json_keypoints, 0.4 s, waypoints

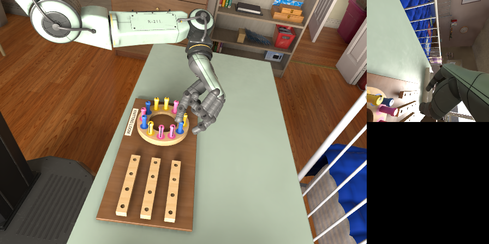R 587 -8 135, -39 -64 -66, 82 -57 7, 21, tips 19 28 149, 20 84 150, 8 53 90, -13 48 79. Camera 573 -467 582, 0 71 -70, 98 13 13
{"arm": {"points": [634.0, 69.0, 214.0, 570.2, 3.8, 133.3, 603.8, -19.6, 136.1], "thumb": [19.2, 28.1, 148.8], "index": [19.9, 83.9, 150.5], "middle": [8.2, 52.5, 89.5], "ring": [-13.4, 48.2, 79.4]}}

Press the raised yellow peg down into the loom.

{"arm": {"points": [590.9, 63.0, 279.4, 525.8, 7.8, 190.8, 570.3, -23.4, 194.2], "thumb": [19.2, 19.1, 148.8], "index": [18.9, 92.9, 150.5], "middle": [8.0, 52.0, 90.1], "ring": [-13.4, 48.1, 79.4]}}
